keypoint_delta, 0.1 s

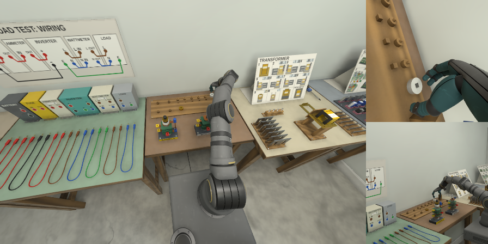R 230 564 707, 19 97 11, -55 1 84, 46, tips 13 10 105, 20 69 105, 5 69 105. Base. Head -10 52. Camera 614, 0 79 61, 100 0 0

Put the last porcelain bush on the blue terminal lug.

R498507518509497496513496509t500499500i501500500m500500500 B500500500
